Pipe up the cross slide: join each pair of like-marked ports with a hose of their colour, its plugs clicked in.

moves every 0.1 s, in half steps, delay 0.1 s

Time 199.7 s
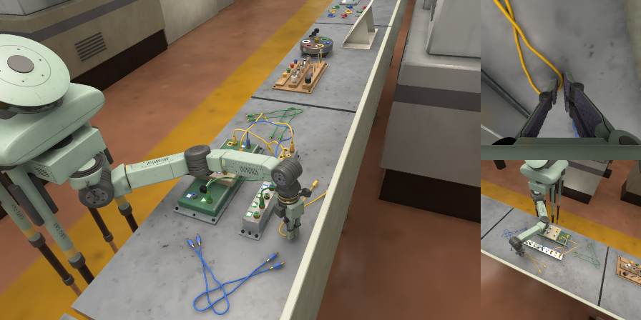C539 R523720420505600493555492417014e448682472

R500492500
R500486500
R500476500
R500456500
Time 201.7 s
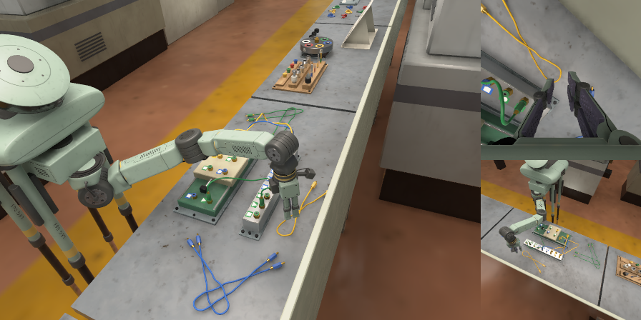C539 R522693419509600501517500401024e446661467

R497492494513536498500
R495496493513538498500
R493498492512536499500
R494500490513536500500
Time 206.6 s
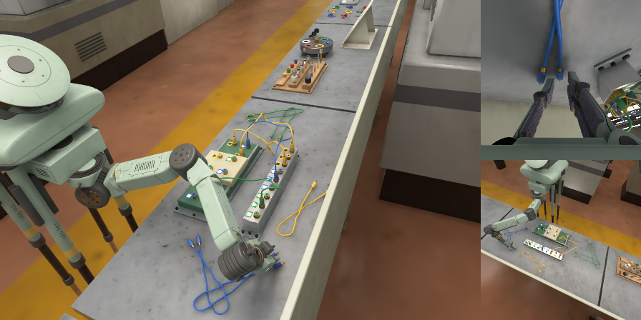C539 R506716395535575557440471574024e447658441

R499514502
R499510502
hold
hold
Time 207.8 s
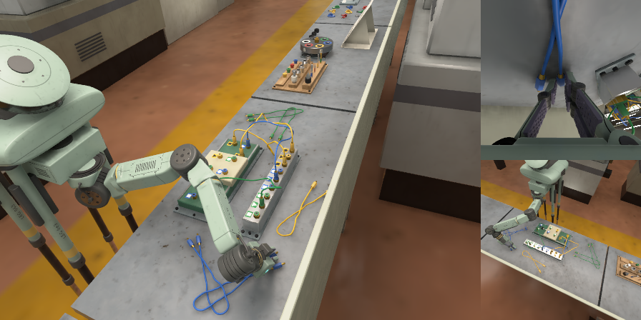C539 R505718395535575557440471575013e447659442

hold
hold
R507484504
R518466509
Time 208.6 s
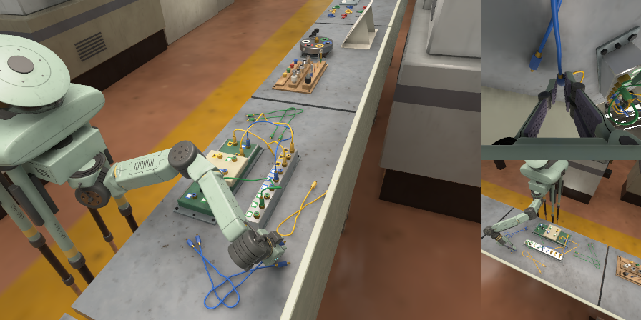C539 R516708402534575557440471574013e446656442

R566472541
R558476537
R535488520
hold
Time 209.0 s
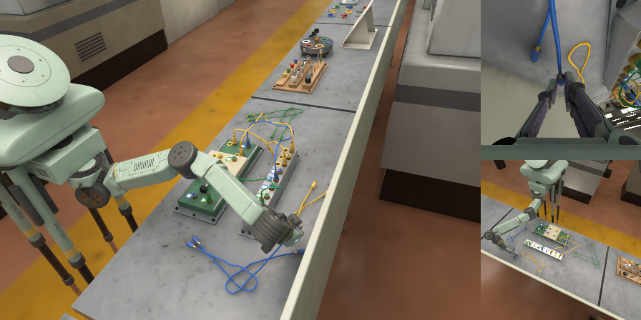C539 R527704409534575557440471574013e446656441

hold
hold
hold
R496476498
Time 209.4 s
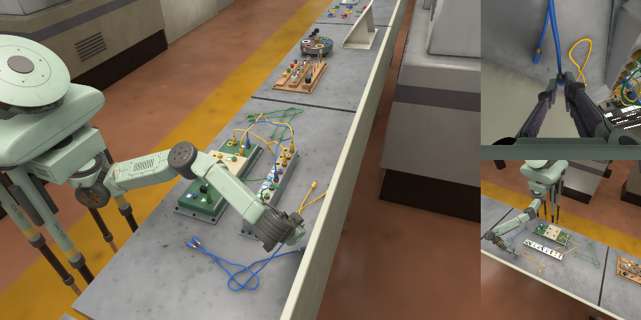C539 R528704409535575557440471575013e446656441

R493448496496500498500
R483424493489498492500
R473412491481498488500
R465408489474498484500
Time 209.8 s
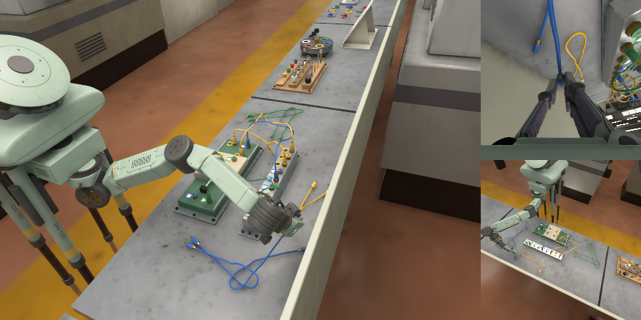C539 R525692408538576553438478576013e445651443

R460410486470500484500e477450562
R455414483468500483500e482470565
R453412482465500484500e481476562
R453418482467500485500e485488555
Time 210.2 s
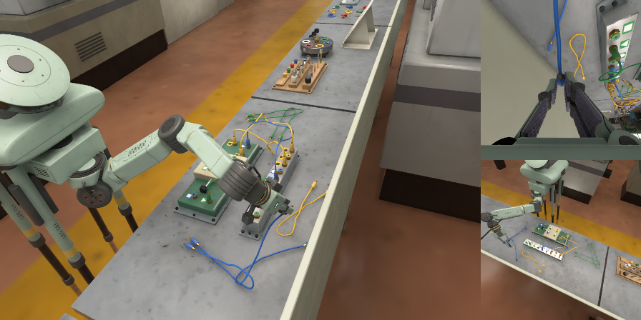C539 R516673404547581535437503578013e440641456

R451418481465500484500e488494553
R451422481464500486500e486494549
R453422482464500486500e481488544
R453424482464502488500
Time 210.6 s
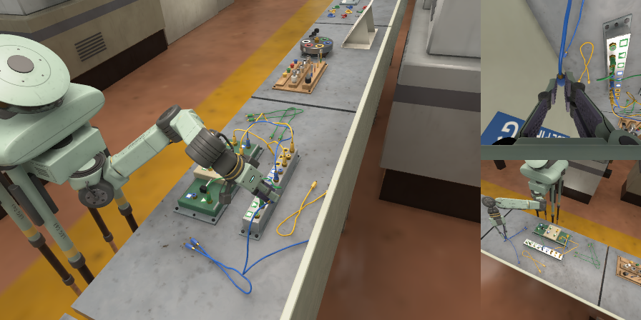C539 R506655400557581514440529574013e437638467

R453426482464502488500
R454428485465502489500e500514527
R455426488465502489500e505520521
R454420494464500490500e497508523
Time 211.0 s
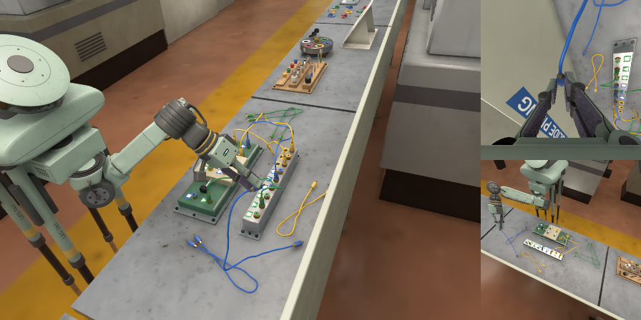C539 R494637397565575490445556562013e434639476

R452412502466498491500
R455416513471498496500
R464426517476498499500
R480456512485498499500
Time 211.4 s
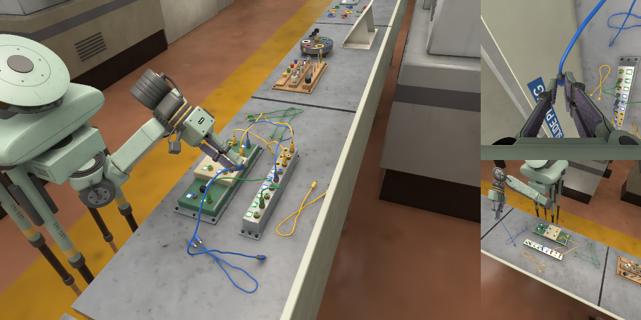C539 R485619399568569474447570547013e431637481

R494486503
R501500498500500500500
hold
hold
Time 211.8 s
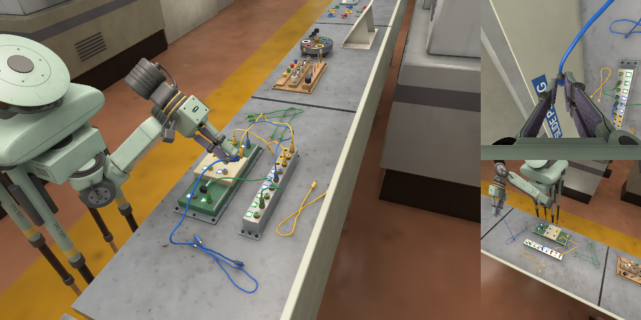C539 R484618399568568473447571546013e430636482

hold
hold
hold
hold
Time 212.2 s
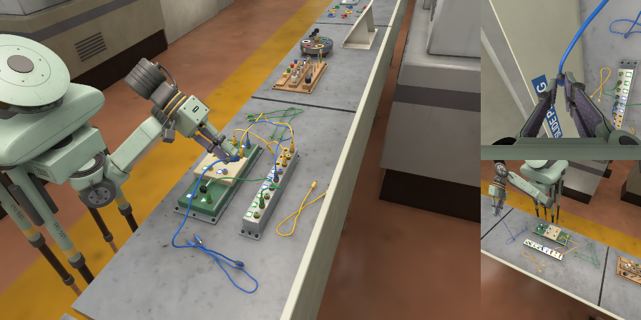C539 R484618399568568473447571546013e430636481

hold
hold
hold
hold
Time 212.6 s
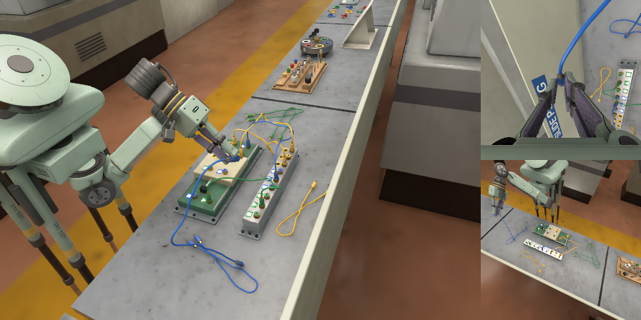C539 R484618399568568473447571546013e430636481

hold
hold
R484522526489498508500
R471546551478498516500
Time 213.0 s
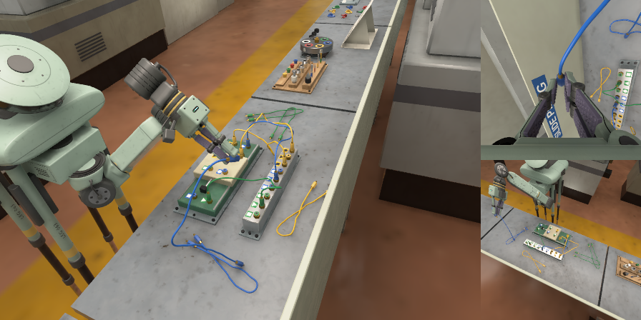C539 R483619400567569472445571544013e430638484

R472568567476498519500
R478580565481498524500e493576575
R481584567483498529500e479568575
R485582573483500532500e464558578
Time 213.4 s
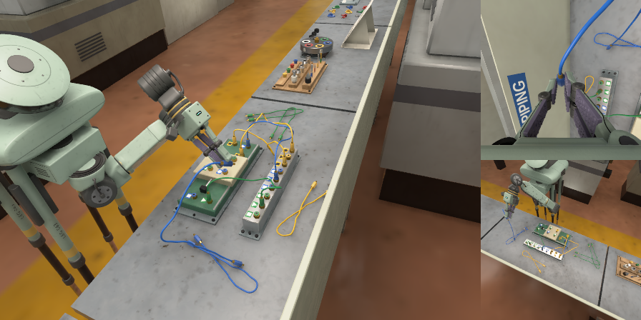C539 R478633413558572463435569533013e430650496

R488576579482500534500e459558575
R489572582482500534500e465568563
R489566587483500532500
R490560594486500531500e457560552
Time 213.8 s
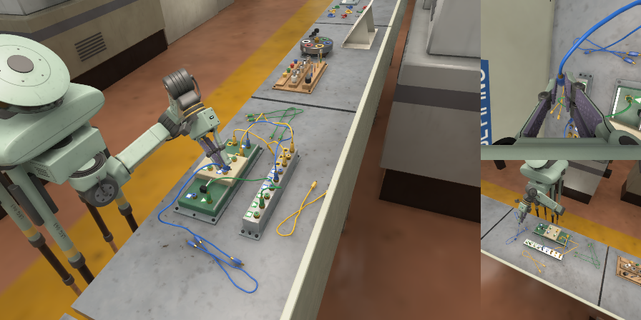C539 R475651432538579452419554523013e421669515

R489550596486500531500e446542551
R486544596485498528500e437532551
R487544599485498528500e438528545
R488544597485498528500e439520538
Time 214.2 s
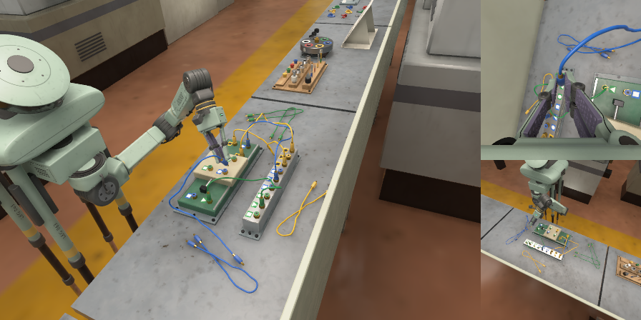C539 R473660450524579444410540518013e412675523

R489546596483498527500e442520533
R488546593483500527500e450518526
R488550588481500528500e455516522
R490554580479500527500
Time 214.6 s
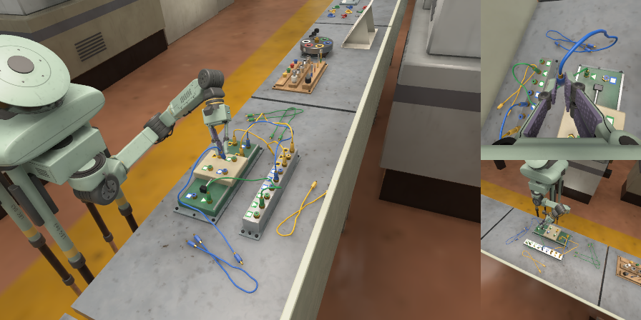C539 R470670471508574434403522513013e399680530

R493556566479502527500e473520513
R495556549481502524500e477508510
R496554534486502518500e483506507
R498546517491500509500e488512505
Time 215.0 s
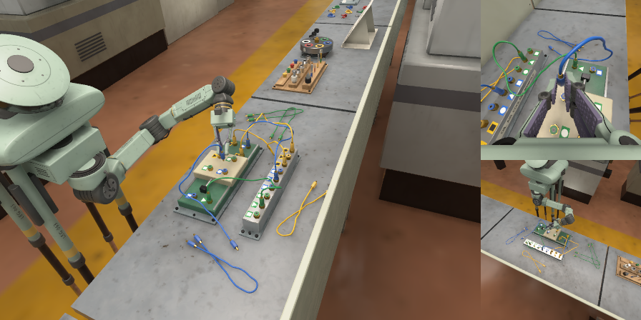C539 R469683485494562422401505512013e392685534

R499528506
hold
hold
hold
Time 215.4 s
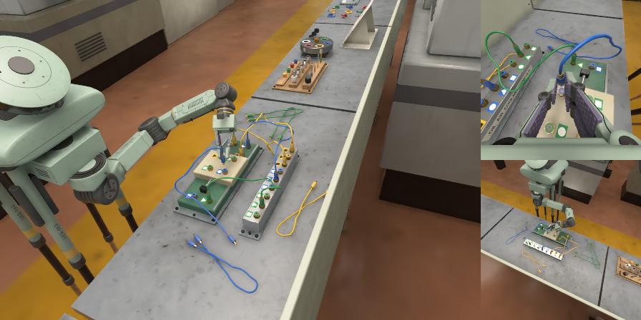C539 R468687485493561421401504512013e391686534

hold
hold
R501518498505500498500
R501534498508500497500
R500534500
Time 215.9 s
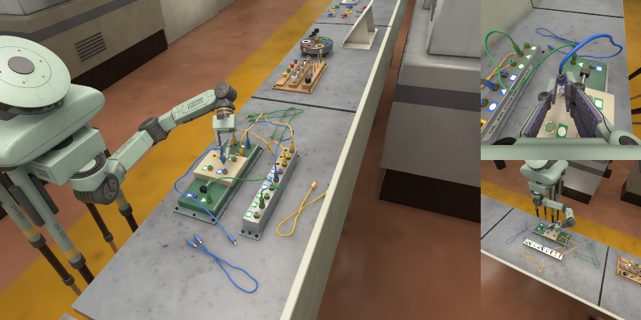C539 R469689485493563423401504512013e390687534

R500524500
R500520500
R500520500
R500520500
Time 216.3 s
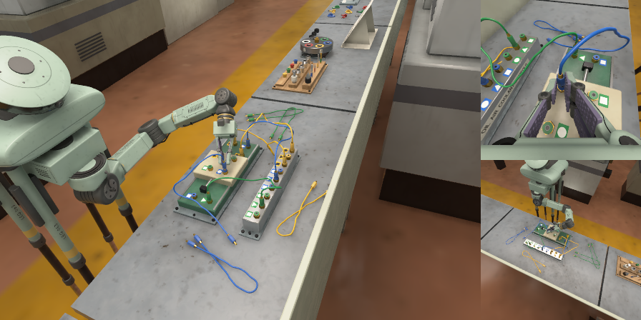C539 R469694485494564423401505512013e389690534

R501524498504500500500
R501526498
R502528496509500500500
R502532496
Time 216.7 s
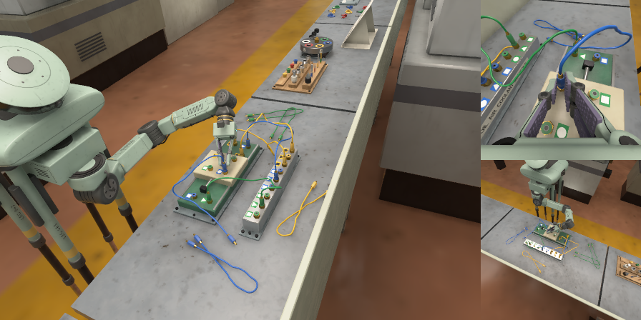C539 R468695485495563423401506512013e389691535

R502536496510500503500
R502534496
hold
hold
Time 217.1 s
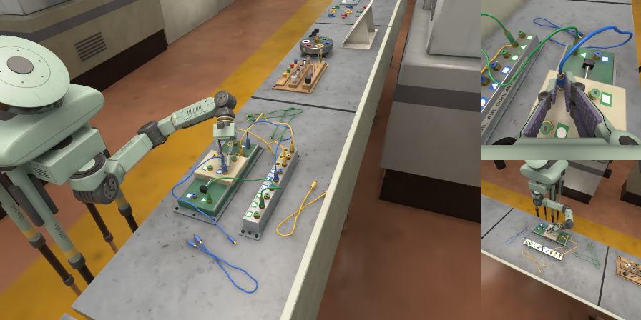C539 R468696485495564423401506512013e389692535

R501516498506500501500
R501506498504500502500
R502500501502500501500
R500498500501500498511
R500496500501500498500
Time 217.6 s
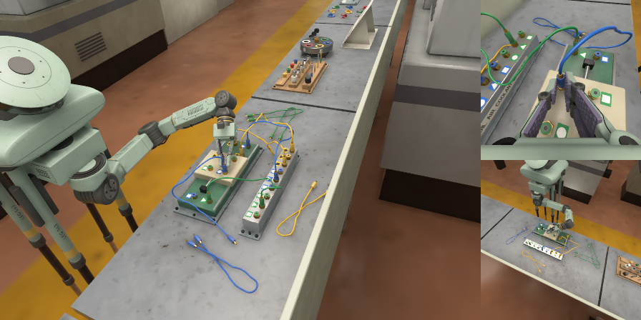C539 R468696485494564424401506512013e389692534

hold
hold
hold
R501500503
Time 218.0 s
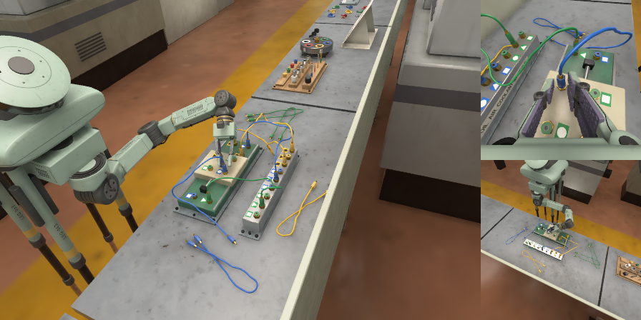C539 R468696485495564424401506512024e389691535

R501498507
R502490514
R501480519
R502472526
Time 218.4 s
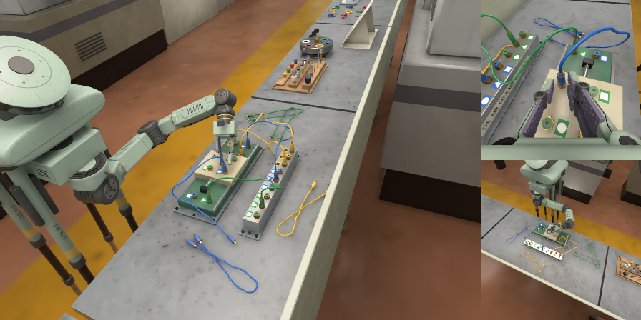C539 R469693488495565424401506512024e389690535

R502466530e502460501
R502452526504500493500e489438503
R501440519508500484500e487444502
R502428514509500478500e488454501
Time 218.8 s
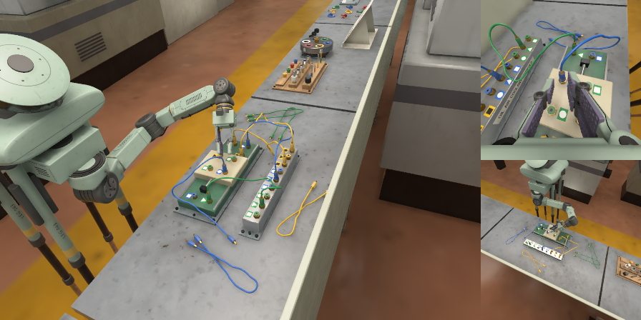C539 R469685493497566425401510512024e389682535

R503420515511500474500e489456499
R503418515511500474500e495454497
R502424514510500476500e493458496
R502432513507500479500e493462496
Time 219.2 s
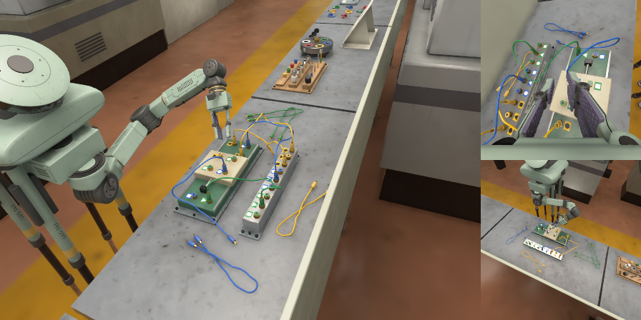C539 R470668496509571430404526514024e387672535

R501444512507500483500
R501470507503500490500
hold
hold
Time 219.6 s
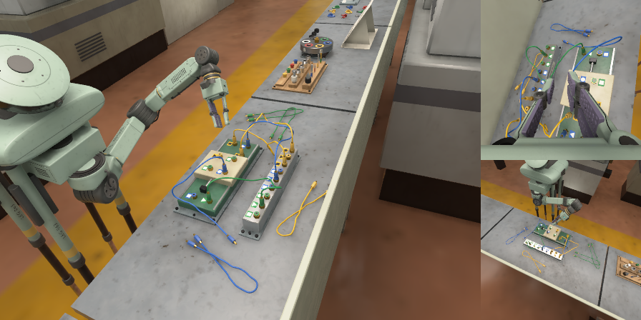C539 R470659498517572433408536515024e385666534

hold
B499500500
B490500500
R500500500 B475500500
B461500501
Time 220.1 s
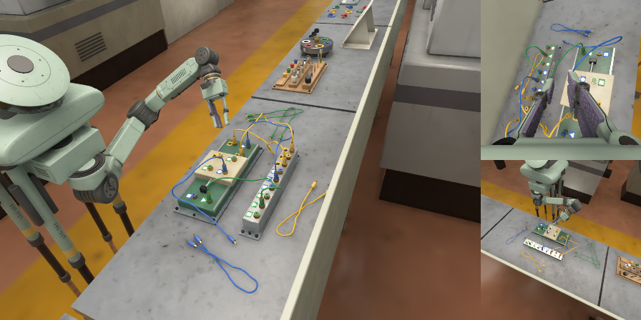C539 R469659498517572433408535515024e384666534

B454500501
B457500501
B467500500
B484500500
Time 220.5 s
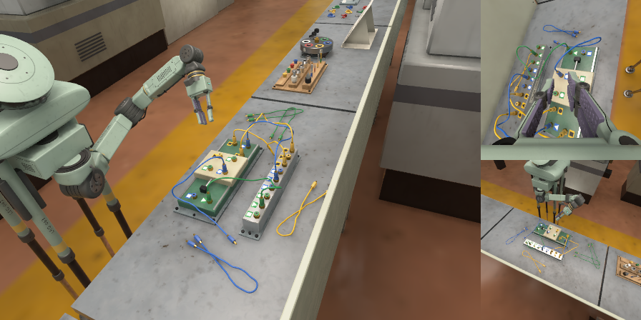C539 R453659507517572433408536515024e368666542

hold
hold
hold
hold
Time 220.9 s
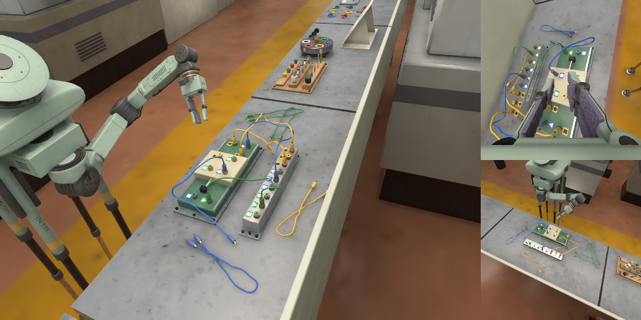C539 R450659508517572433408535515024e365666544

hold
hold
R500478496501502498500
R502460488503504495500
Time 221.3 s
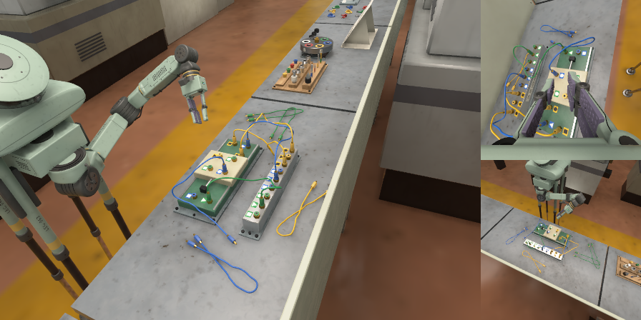C539 R449659508517572433408535515024e365666544

R508462463507512486500
R514476442511518479500
R518488431514522473500
R519496429514524473500
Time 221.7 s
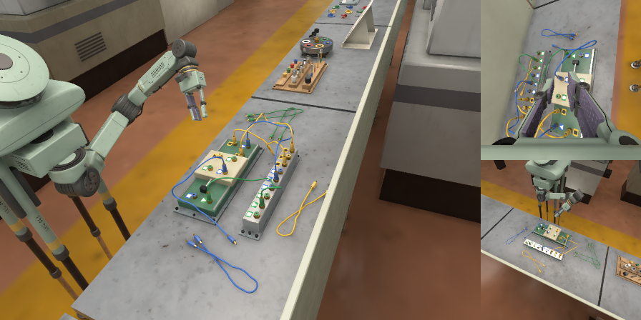C539 R451652501519574435413543524024e368662542

R518498431514524473500
R516498430514522473500
R516498430514522473500e519490490
R517498428516524474500e525488486
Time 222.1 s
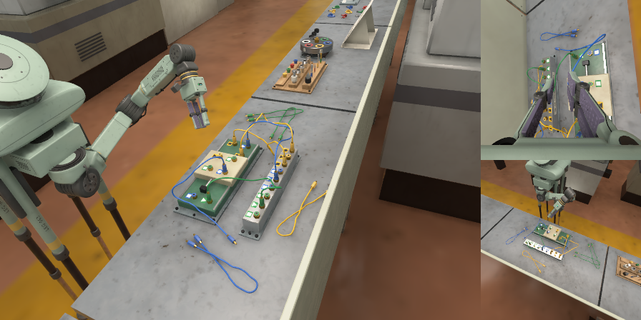C539 R455651486523576440428555543024e373662540

R516498430515524476500e531492484
R516498430516524474500e532490483
R516500430517524475500
R516502430516526477500
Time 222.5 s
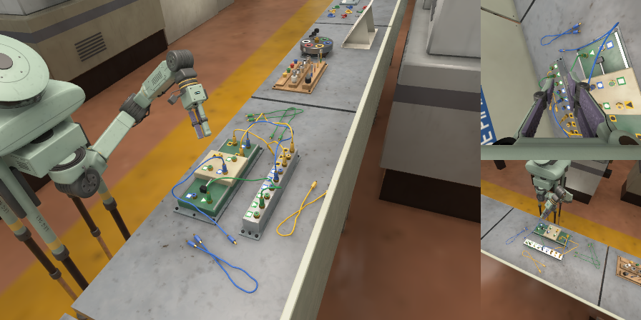C539 R458651471527579444448560561024e379660536

R516504430516524477500
R516506430516524477500
R515504427518526478500
R516504430518526478500
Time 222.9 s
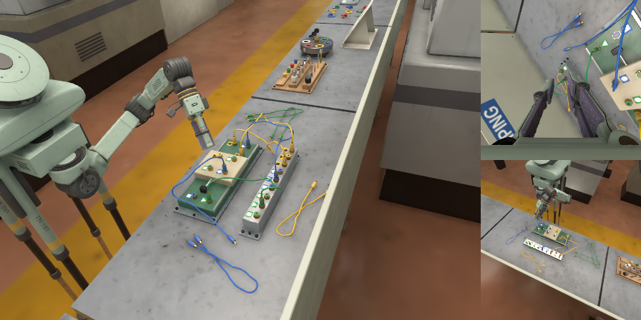C539 R462652455531581449472558576024e387657531

R515504427518526478500
R515504429517524480500
R515508429520524479500
R514516433520524479500
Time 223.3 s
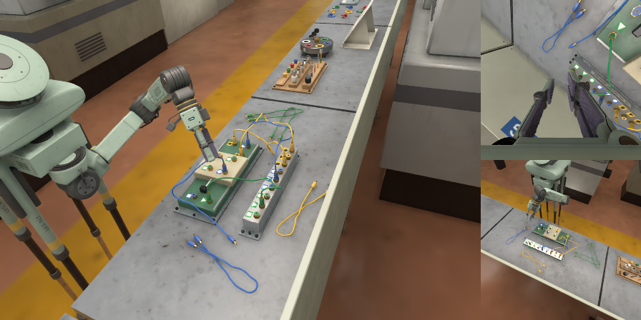C539 R465653440534582455496550587024e395653524

R513526439519526481500
R511540445519526481500
R509552453519526481500
R507560461521526482500
